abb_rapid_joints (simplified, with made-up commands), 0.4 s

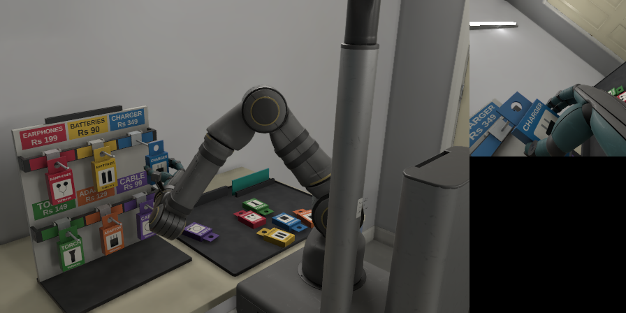R joints -37 30 13 117 77 -100 63, 478 172 292, 98 3 20, 3 -100 0, 51, tips 12 6 104, 18 69 105, 3 70 105. Torso joints 579. Base. Camera -415 714 682, 70 -63 -34, -67 -75 0
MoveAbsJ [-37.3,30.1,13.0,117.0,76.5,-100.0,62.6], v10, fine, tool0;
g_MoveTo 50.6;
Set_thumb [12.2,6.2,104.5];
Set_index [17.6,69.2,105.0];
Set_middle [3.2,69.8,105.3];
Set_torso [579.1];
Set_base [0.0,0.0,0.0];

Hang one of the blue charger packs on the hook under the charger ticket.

MoveAbsJ [-35.3,34.4,10.8,109.6,73.4,-96.5,60.4], v80, fine, tool0;
g_MoveTo 36.0;
Set_thumb [12.8,20.3,103.5];
Set_index [17.0,59.7,104.3];
Set_middle [3.4,64.4,104.5];
Set_base [0.0,0.1,0.0];
